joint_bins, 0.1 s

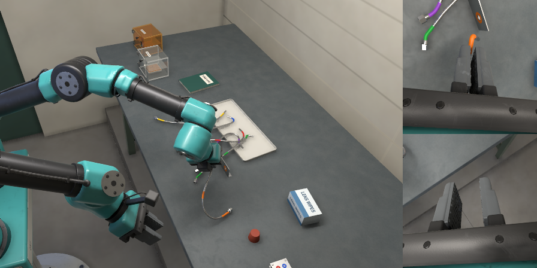R joints 12 3 119 102 -24 64, 499 -411 200, 63 -31 -71, -35 -93 10, 26. L joints -32 67 47 130 -70 112, 736 -168 113, 45 29 -85, 84 -47 28, 4. Camera 429 -876 953, 26 68 -69, 95 -32 4

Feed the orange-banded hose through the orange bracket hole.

128 128 128 128 128 128 71 128 132 127 123 127 137 0
